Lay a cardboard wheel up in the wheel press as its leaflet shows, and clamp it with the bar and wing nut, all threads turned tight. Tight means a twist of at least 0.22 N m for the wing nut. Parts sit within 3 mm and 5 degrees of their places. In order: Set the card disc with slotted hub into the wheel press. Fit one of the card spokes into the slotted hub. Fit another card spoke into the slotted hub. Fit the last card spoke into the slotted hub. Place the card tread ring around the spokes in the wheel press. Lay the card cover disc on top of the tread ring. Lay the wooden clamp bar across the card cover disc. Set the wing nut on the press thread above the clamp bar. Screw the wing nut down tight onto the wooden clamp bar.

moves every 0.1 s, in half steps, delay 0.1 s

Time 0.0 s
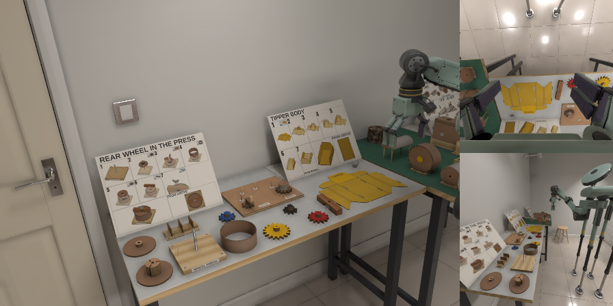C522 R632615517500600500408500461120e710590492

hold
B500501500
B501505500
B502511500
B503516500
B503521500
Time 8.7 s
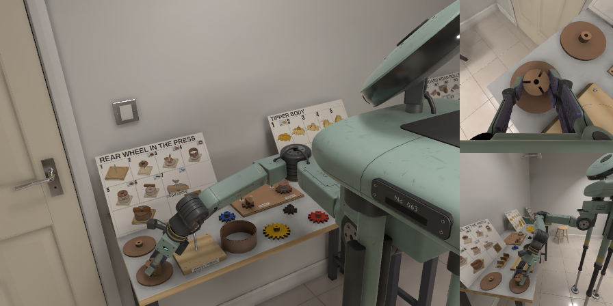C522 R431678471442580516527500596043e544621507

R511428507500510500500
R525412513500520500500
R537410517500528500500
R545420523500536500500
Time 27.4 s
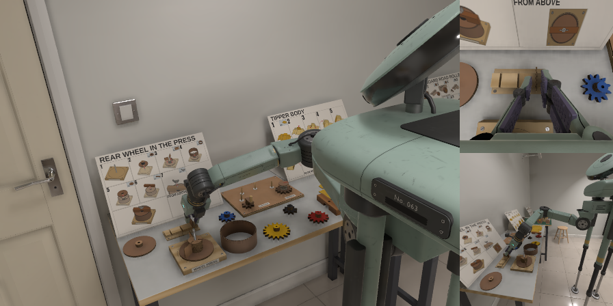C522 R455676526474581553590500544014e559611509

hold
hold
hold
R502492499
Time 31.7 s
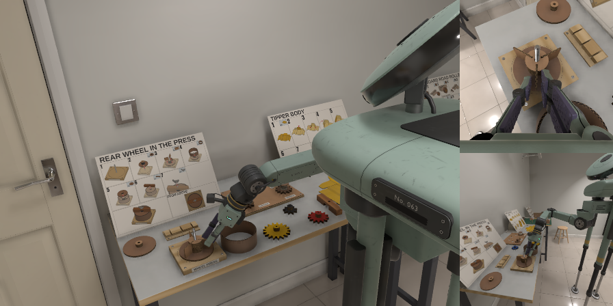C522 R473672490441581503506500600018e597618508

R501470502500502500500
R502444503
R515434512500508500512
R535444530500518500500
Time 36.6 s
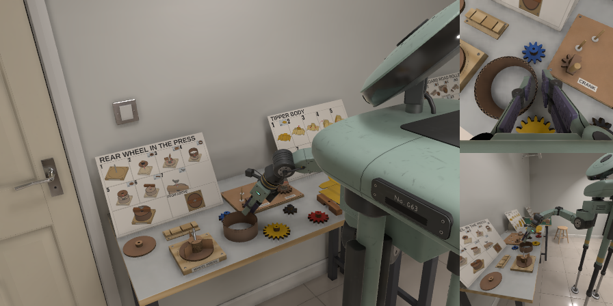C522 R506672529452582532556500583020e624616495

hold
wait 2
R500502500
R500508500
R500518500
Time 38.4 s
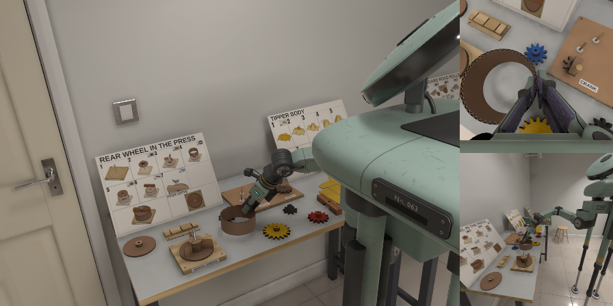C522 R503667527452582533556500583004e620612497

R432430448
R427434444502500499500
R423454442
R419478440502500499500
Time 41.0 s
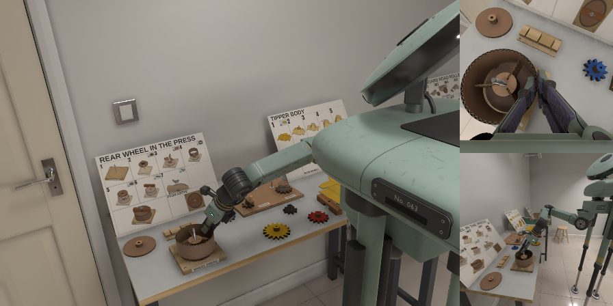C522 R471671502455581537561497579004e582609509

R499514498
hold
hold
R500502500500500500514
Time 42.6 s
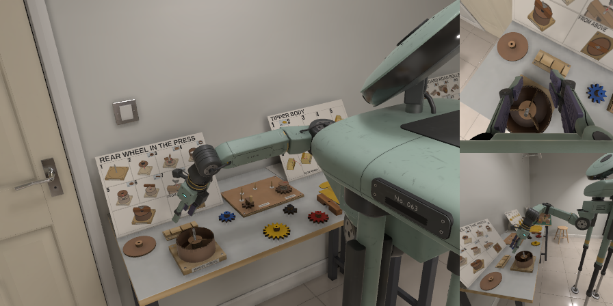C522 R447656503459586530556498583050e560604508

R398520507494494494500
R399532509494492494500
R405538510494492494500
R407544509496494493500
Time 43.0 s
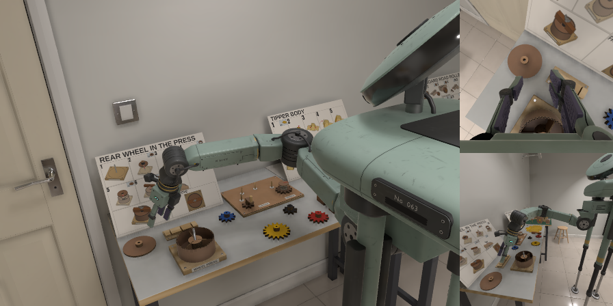C522 R429660505462589524552500585050e544608505

R413544508497494495500
R432548505498496497500
R458548505499498498500
R479538504
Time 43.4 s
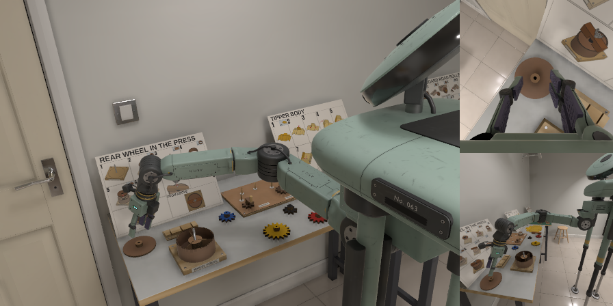C522 R413669506465592520549500587050e526615498

R494522502
R500508500
hold
hold
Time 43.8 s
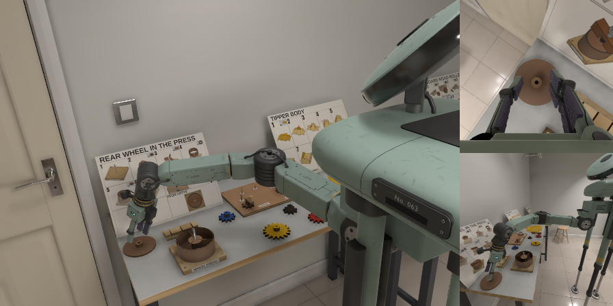C522 R411673507465591520549500587050e523618496

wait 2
R500508500500500500492
R500516500
R501528502
R501534502500500500475
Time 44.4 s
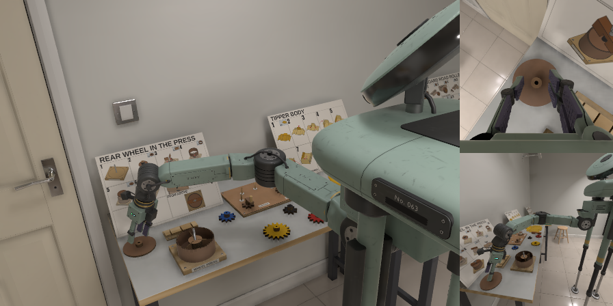C522 R411676507465591520549500587042e523619497

R501528502
R500516500
hold
hold
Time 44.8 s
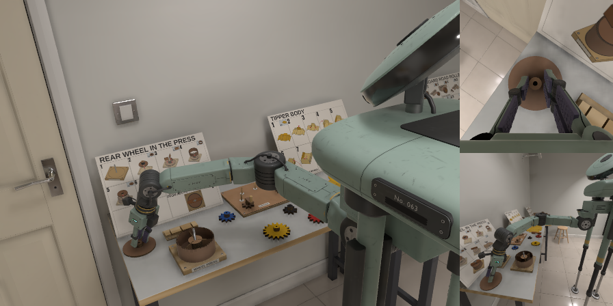C522 R411680507465591520549500587025e523621497

hold
R500496500
R504486500
R516460495
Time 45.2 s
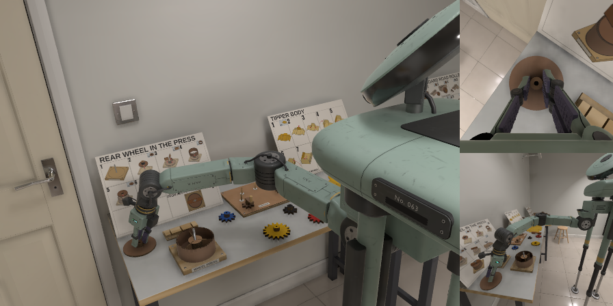C522 R411680507465591520549500587023e523621497

R531440490
R551430484
R567432479
R575432476499502498500
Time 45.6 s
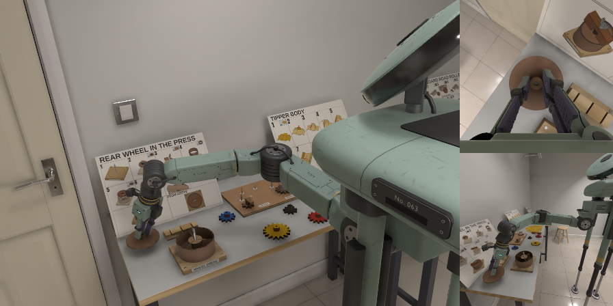C522 R419668504464591520549500587023e533612501

R578434474
R583444474
R586456472
R592474470499502498500
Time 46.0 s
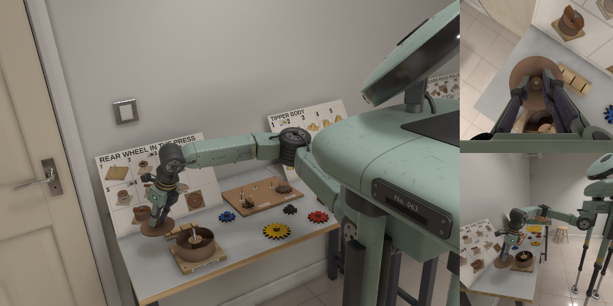C522 R436655499464591521550500587023e548604505

R597488470
R594498469499502498500
R584500473
R559502482
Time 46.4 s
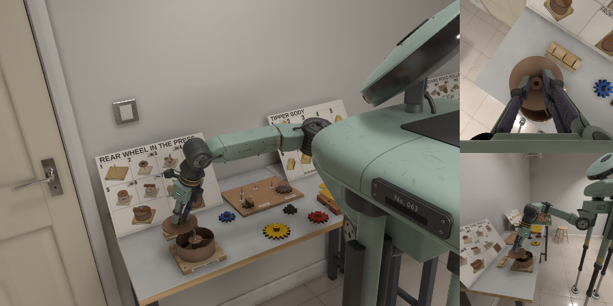C522 R453652493465591521551500586023e561601507

R534500490
R514500496
hold
hold
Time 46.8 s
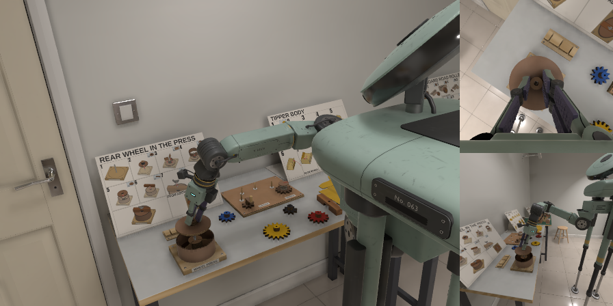C522 R462652491465591521551500586023e568600507

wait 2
R500502500
R500506500
R500510500
R499514498
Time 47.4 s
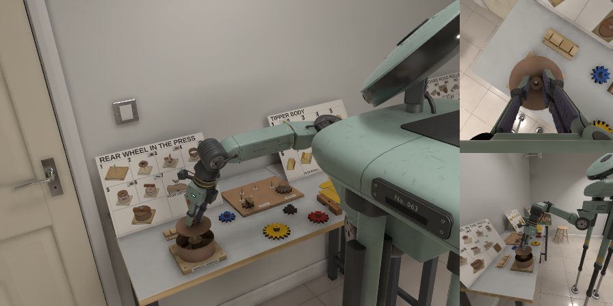C522 R462653491465592521551500586023e568600507

R499518498
R500518500
R498512501
R500506500
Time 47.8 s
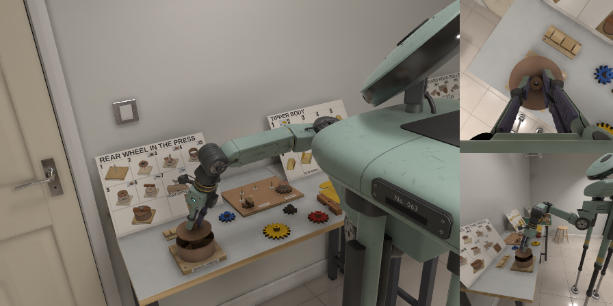C522 R462657490465592521551500586023e568602508

R500504500
hold
hold
hold
R500508500
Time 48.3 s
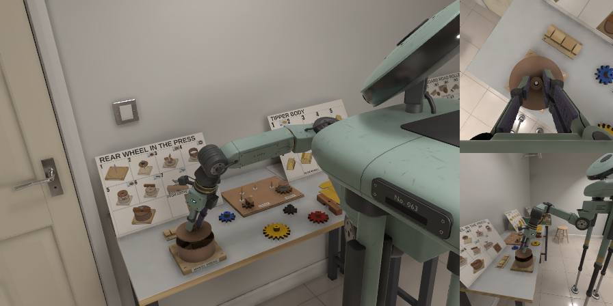C522 R462657490465591521551500586023e568602508

R500520500
R500534500
R500538500
R500530500
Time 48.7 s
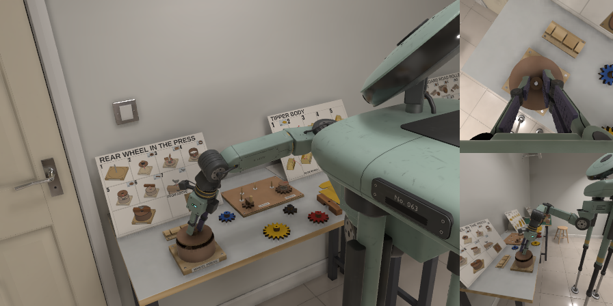C522 R462663491466592521551500586023e568605509

R500516500
hold
hold
hold
R500502500500502500519
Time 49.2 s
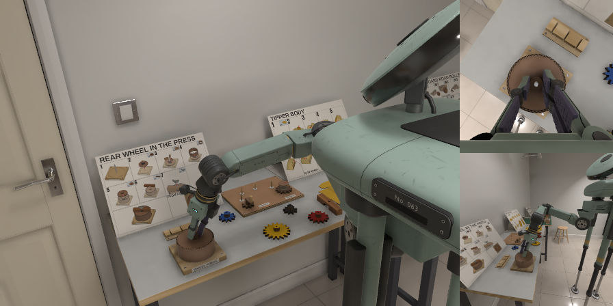C522 R461665491465591521551500586023e568605509

R500500500
R500492500
R504482502500500500525
R517464508500502500500
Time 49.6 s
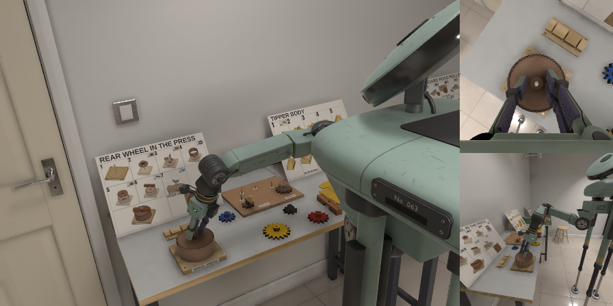C522 R462664490466591521552500586039e568605509

R533452515501506502500
R561460530501510502500
R587480540501514502500
R602492549502516503500
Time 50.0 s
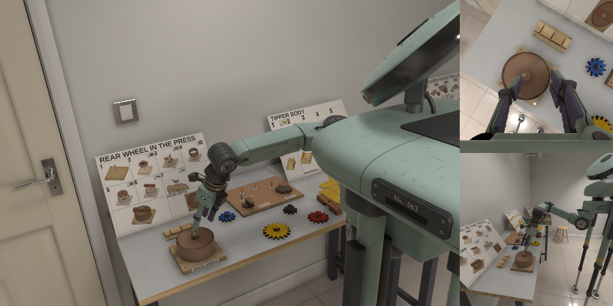C522 R471656495466591524556500583053e576601508

R606494549502518503500
R604496548502518503500
R607496550501518502500e612518467
R607496550501518502500
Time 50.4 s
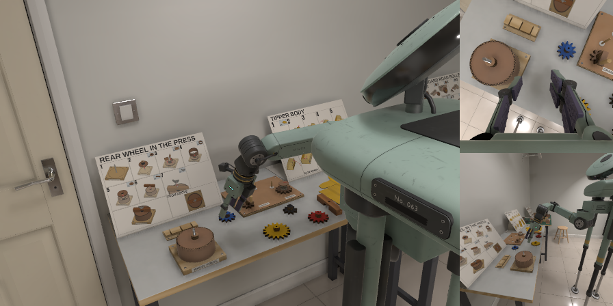C522 R496655506467589530567500574053e606603502

R607496551503518501500
R607498551503518501500
R605500550503518501500
R605508550504518502500
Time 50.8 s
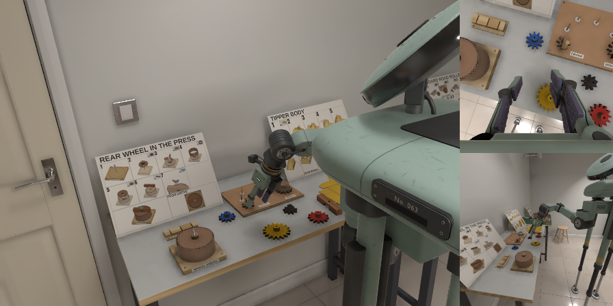C522 R515654515469589535575500566053e622606494

R601516548504518502500
R602522549503518501500
R604526548503516501500
R601526548503516501500
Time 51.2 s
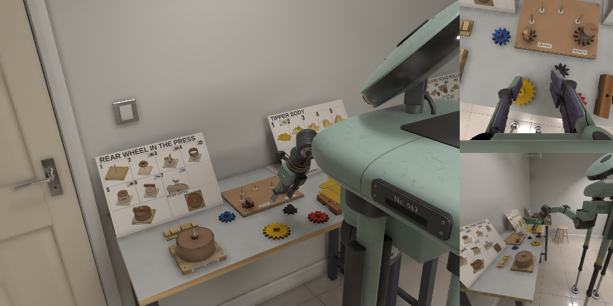C522 R537658526472587540583500556053e640613481

R604526548503518501500
R604526548503518501500
R604526548504518502500
R604528548503518501500
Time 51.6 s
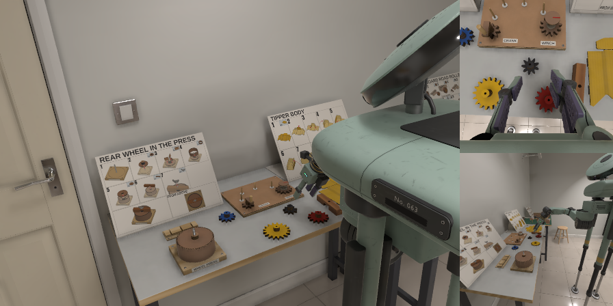C522 R561664537477586546590501544053e653622463

R600526546504516500500
R587530540504514500500
R570530532503512501500
R543526520
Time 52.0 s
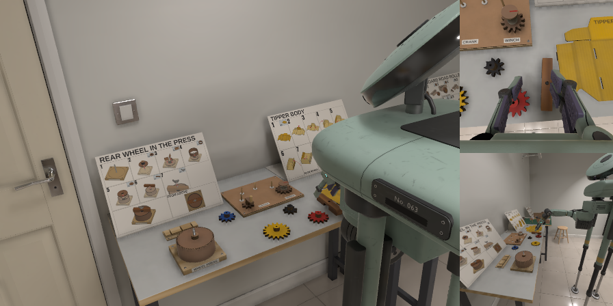C522 R578669544481585550593500536053e657626455

R519516507502504499500
R504508502
hold
hold
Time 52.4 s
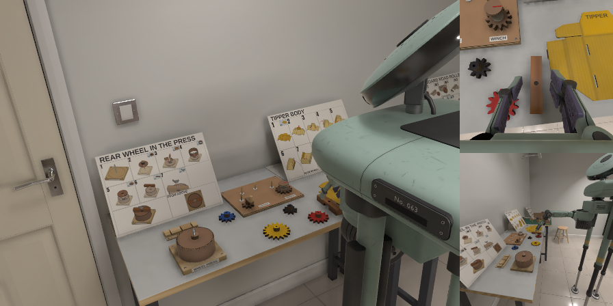C522 R582673546482584551594500534053e658629453

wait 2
R499508498500500500488
R499520498
R502534499
R502540499498500501471
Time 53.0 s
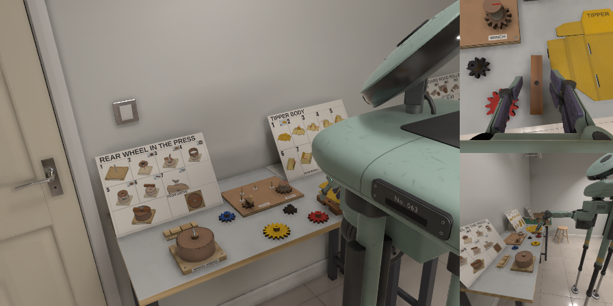C522 R582675546482584551594500533045e658631453

R500532500
R500518500
R500508500
hold
